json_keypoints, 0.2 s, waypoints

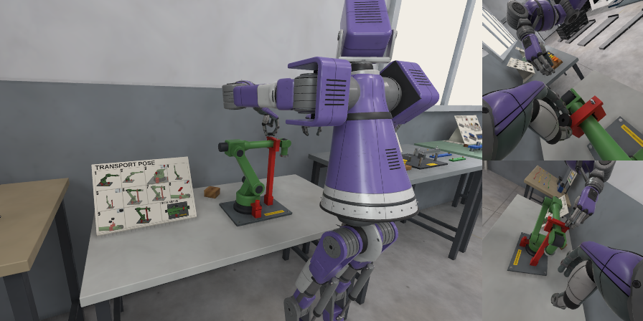R 453 -234 392, -2 -3 -100, 42 91 -3, 41, tips 15 19 124, 24 75 125, 6 75 126, -10 40 66. L 507 -4 392, 0 0 -100, 15 99 0, 20, tips 15 -30 124, 24 -65 125, 5 -64 124, -10 -42 56. Base. Camera -552 679 614, 86 -43 -29, -43 -90 4
{"right": {"points": [454.7, -230.7, 511.5, 439.8, -261.8, 392.6, 465.5, -206.7, 390.5], "thumb": [14.7, 18.7, 124.4], "index": [24.1, 74.6, 125.0], "middle": [6.5, 74.6, 125.6], "ring": [-9.9, 40.3, 65.9]}, "left": {"points": [506.9, -3.0, 511.6, 510.1, 16.0, 391.6, 504.0, -23.1, 391.7], "thumb": [15.3, -29.9, 124.0], "index": [24.1, -65.0, 125.2], "middle": [5.5, -64.0, 124.2], "ring": [-10.0, -42.4, 55.9]}, "base": [0.0, 0.0, 0.000]}

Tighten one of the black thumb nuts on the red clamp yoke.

{"right": {"points": [454.7, -230.8, 511.3, 439.8, -262.0, 392.4, 465.6, -206.5, 390.3], "thumb": [14.6, 19.0, 124.4], "index": [24.1, 74.7, 124.9], "middle": [6.5, 74.7, 125.6], "ring": [-9.9, 40.6, 65.4]}, "left": {"points": [506.9, -3.0, 512.6, 508.9, 9.2, 392.6, 505.2, -16.2, 392.7], "thumb": [15.3, -32.9, 124.0], "index": [24.1, -63.0, 125.2], "middle": [5.5, -63.0, 124.2], "ring": [-9.8, -43.2, 56.2]}, "base": [-0.1, 0.0, 0.000]}
